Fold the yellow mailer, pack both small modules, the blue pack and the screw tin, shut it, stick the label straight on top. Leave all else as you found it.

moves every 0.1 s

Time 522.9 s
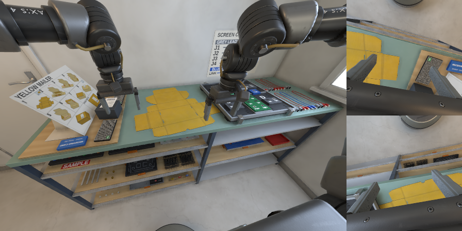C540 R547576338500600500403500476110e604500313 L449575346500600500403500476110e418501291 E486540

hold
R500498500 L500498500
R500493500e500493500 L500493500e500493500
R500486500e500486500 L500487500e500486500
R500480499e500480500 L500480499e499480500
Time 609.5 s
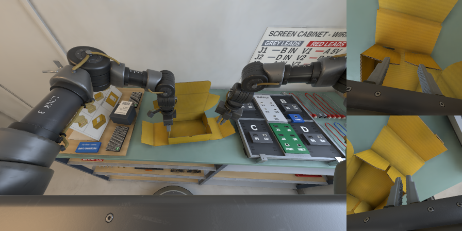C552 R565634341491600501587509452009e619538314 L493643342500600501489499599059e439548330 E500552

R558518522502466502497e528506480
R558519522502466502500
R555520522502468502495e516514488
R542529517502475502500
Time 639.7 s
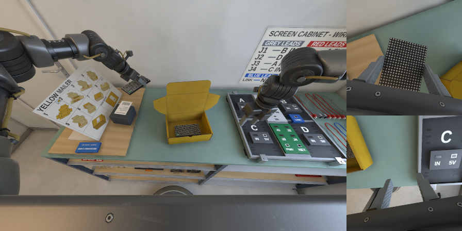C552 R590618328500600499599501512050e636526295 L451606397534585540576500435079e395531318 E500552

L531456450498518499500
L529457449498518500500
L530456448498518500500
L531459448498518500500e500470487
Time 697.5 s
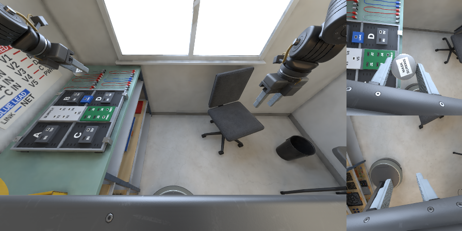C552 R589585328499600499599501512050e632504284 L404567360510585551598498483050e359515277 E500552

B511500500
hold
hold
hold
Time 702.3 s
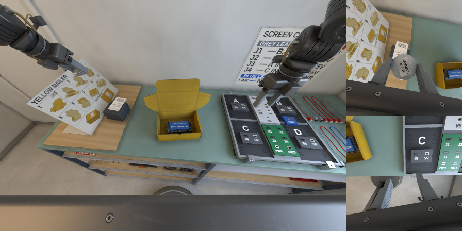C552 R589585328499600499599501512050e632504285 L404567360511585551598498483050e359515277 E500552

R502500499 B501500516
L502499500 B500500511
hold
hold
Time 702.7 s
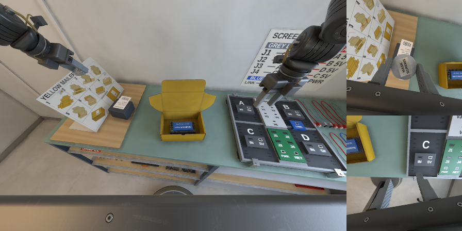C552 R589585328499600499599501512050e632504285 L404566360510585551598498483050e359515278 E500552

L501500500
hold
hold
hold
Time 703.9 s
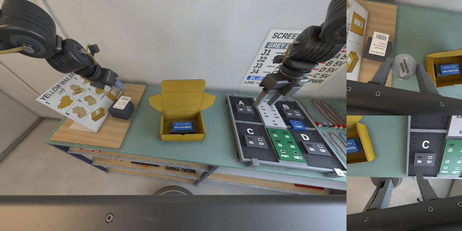C552 R589585328499600500599501512050e632504285 L437585357515585550596499474050e373515296 E500552

L560534493500505499500e543506540
L561534494500505500500e549509541
L562535494500505500500e551511539
L561534493501505500500e554515536
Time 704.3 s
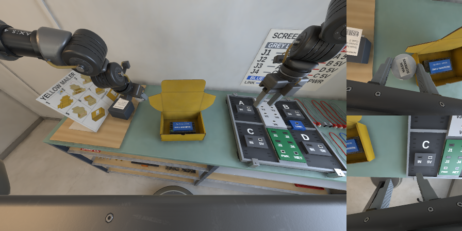C552 R589585328499600500599501512050e632504285 L464601354519585549594499466050e392518312 E500552

L561534493501505499500e556517532
L560534493500505499500
L560533493500505500500
L560533493500505500500
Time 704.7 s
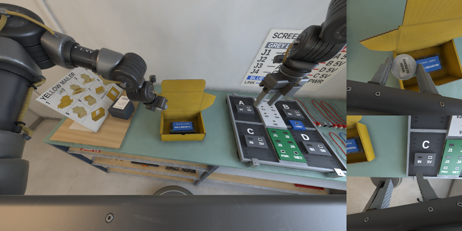C552 R589585328499600500599501512050e632504285 L488614352522585548592499460050e415526324 E500552

L561534493500506500500
L559534493501505499500
L556536494501505499500e553529506
L544543495e543534503
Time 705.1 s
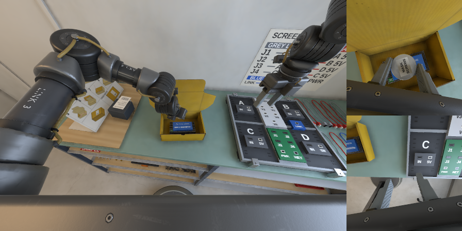C552 R589585328499600500599501512050e632504285 L511629349526585546589498454050e438538329 E500552

L528549497500503500500
L513547498
L503538500
L498527501
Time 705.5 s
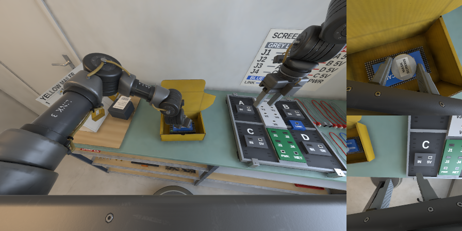C552 R589585328499600500599501512050e632504285 L517646348527585545588498452050e446553329 E500552

L498520501
L499511500
hold
L499500500
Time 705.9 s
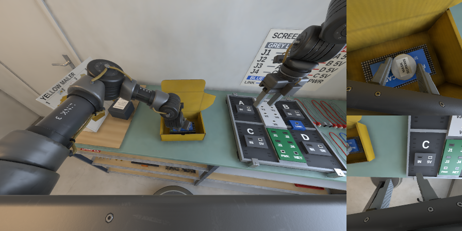C552 R589585328499600500599501512050e632504285 L517650349527585546588498452050e446557329 E500552

hold
hold
R494510506494511505500 L500500500500500500514
R488521513489523510497 L500495499
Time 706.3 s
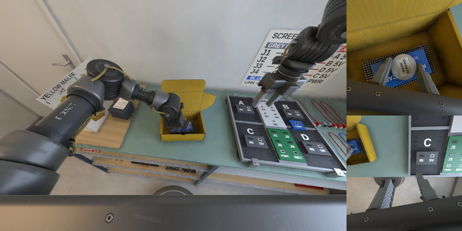C552 R589586329497600498600503508050e632505286 L517650349527585546588498452050e446557329 E500552

R484529518485529513500 L500474499499498499500
R483528520485530514500 L498452497496495498512e495461500
R482524519486529514500 L494445489491487495500e493457500
R480519519486529514500 L490451479485479492496e487465499
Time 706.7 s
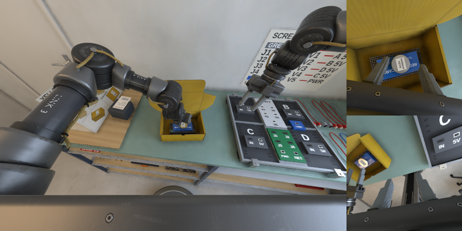C552 R581598337472594481590519461047e630516295 L515633346526587542592490463060e444546329 E500552

R476513521486529514500 L488460474481474489500e481475499
R472507524485530514497 L487466475480473489500e478481499
R467500528485529514500 L486473478480474489500e477484498
R463494530485529514500 L486477480479473489497
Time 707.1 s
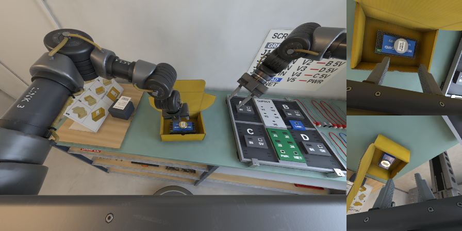C552 R570600347447582479563521425044e630527301 L510620336528592528595470503057e436537329 E500552

R460485531486529514500 L486483483479473488500
R457478532486529514497 L485488487480473488500
R455475533486529514500 L484496492480473489500
R456474534486528514500 L483501496480474489497
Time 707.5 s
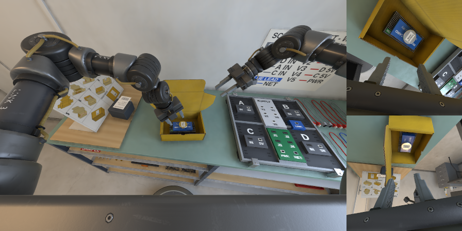C552 R555593358429569487531514406041e628537306 L505616332534593515584463540057e422539328 E500552

R462477531488524513500 L482507500480473488500
R470481524491519510500 L481511503480473488500
R482489514495511506500 L481516506480473489500
L481518509480473489500
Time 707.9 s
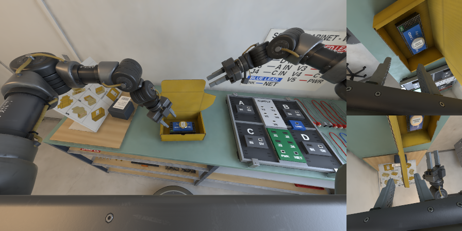C552 R543586368418558499503502400041e627544308 L497621333546589504552470580054e407550325 E500552

R499498500500501501500 L480521510481473489500
L480522512481473488496
L480522512481473488500e465531480
L480523512482474489500
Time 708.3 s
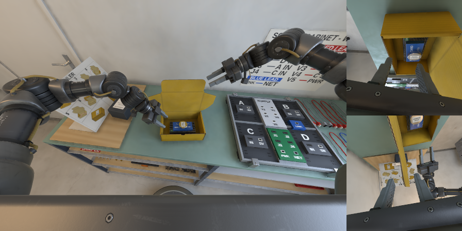C552 R543586368418557499503502400041e627544308 L489629338559581501514488598050e392563318 E500552

L483525510486480492500
L489527507490486494500
L496523503
L499518501
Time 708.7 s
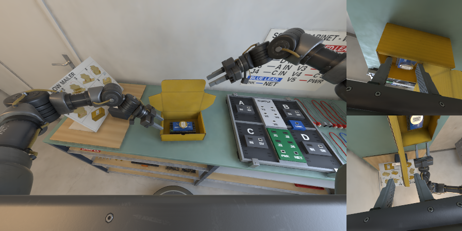C552 R543586368418557499503502400041e627544308 L485639341564577502497500600050e386573313 E500552

L501509500
L499506499500500500500
hold
hold
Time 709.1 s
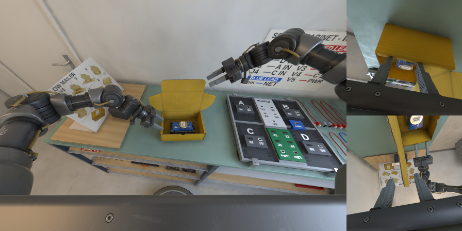C552 R543586368418557499503502400041e627544308 L485639341565576502497500600050e386574313 E500552

hold
L500505499
hold
R500500502
hold
R500501502
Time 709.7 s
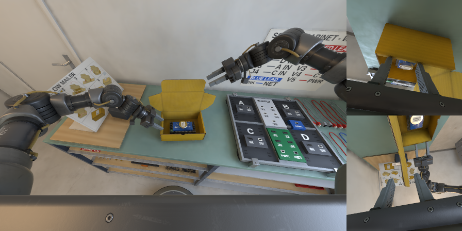C552 R543586368418557499503502400041e626544308 L485639341565576502497500600050e386574313 E500552

hold
hold
hold
R487509501
R475517501500500500496
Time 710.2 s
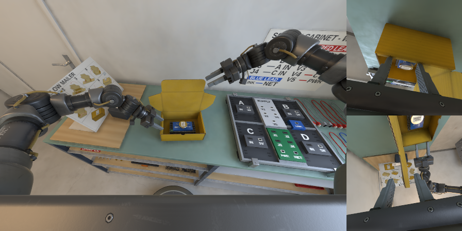C552 R540588369418557499503502400041e626545309 L485639341565576502497500600050e385574313 E500552

R471519500e489509509
R477515501500501500494
R484511500
R489508501
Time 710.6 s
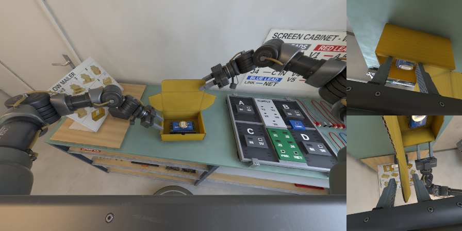C552 R532594368418557499502502400035e622548312 L485639341565576502497500600050e386574313 E500552

R494505501
hold
hold
R500500500500500500465
hold
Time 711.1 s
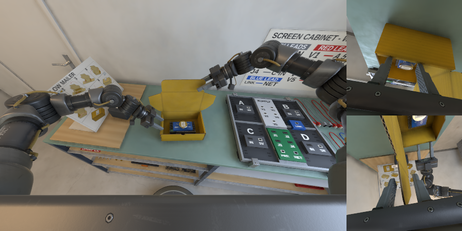C552 R531595368418557500502502400035e621549313 L485639341565576502497500600050e386574313 E500552

hold
hold
hold
hold
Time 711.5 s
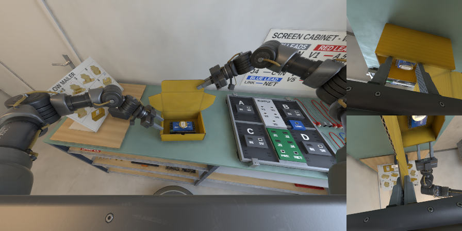C552 R531595368418557500502502400003e621549313 L485639341565576502497500600050e386574313 E500552

hold
hold
R500501496513500500500
R500503491526500501500
R500504487536499501500
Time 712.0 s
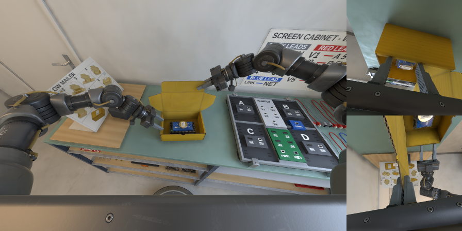C552 R531595367418557506502512401002e627551308 L485639341565576502497500600050e386574312 E500552

R500505487538499501500
R500506487540500501500
R500507488540500501500
R500509489540500501500e518529474
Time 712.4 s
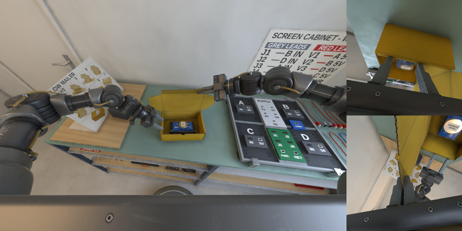C552 R531596362418546532502560420002e637560297 L485639341565576502497500600050e386574313 E500552

R499509490540500501500e514531476
R499510491540500501500e509536478
R499510492540500501500e503539482
R499511494540500501500
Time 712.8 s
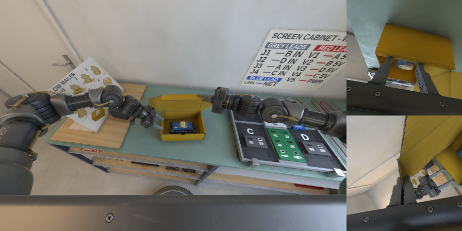C552 R531600358417522551501592462002e641573289 L485640341565576502497500600050e386574313 E500552

R499511495540500501500
R499511497539500501500
R499510498538500501500
R499510499536501501500
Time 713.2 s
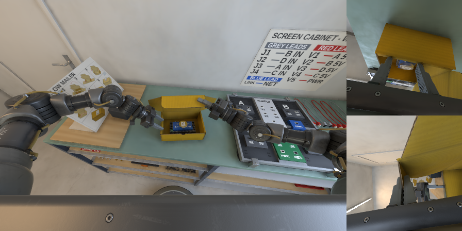C552 R531604355416488553500598520002e638588285 L485640341565576502497500600050e386574313 E500552

R499508500529501501500
R499502501507501500500e495505503
R499496502483501500500
R499491503466501499500
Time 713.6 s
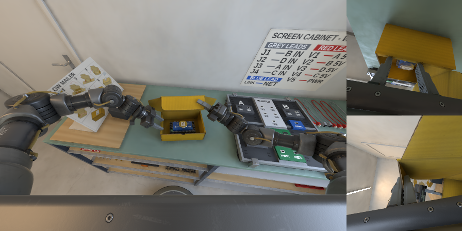C552 R531605355417482552499595532002e636591285 L485639341565576502497500600050e385574312 E500552

R499489504459500499500
R498489506456500499500
R499490507459499499500e507456513
R499494505473499499500
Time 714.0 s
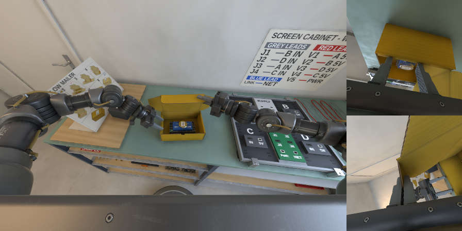C552 R531601357417514554501597475002e641576288 L485640341565576502497500600050e385574313 E500552

R499498503489499500500
hold
hold
R499497507490499500528 L491486503
